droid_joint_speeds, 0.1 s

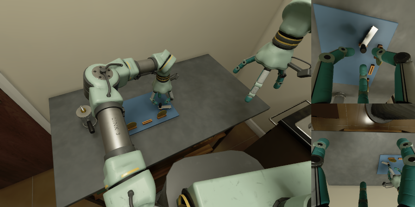R joints 116 43 -78 113 -113 139 126, 384 -201 333, -1 1 -100, 22 98 0, 142, tips 0 -82 147, 71 41 147, -71 41 147. L joints 99 18 -108 82 -107 92 -89, 557 83 87, 0 1 -100, -54 -84 0, 42, tips 0 29 146, 25 -15 147, -25 -14 146. Torso joints 392. Base. Camera 63 215 697, 61 -13 -78, -17 -99 4

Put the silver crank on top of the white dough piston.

[0.00, 0.01, 0.00, 0.00, 0.00, 0.00, -0.01, 0.00, 0.000, 0.000, 0.000, 0.000, 0.000, 0.000, 0.000, 0.000, 0.000, 0.00, -0.01, 0.00, -0.01, 0.00, 0.00, 0.00, 0.70, 0.000, 0.000, 0.000, 0.000, 0.000, 0.000, 0.000, 0.000, 0.000, 0.000, 0.000, 0.000, 0.00]
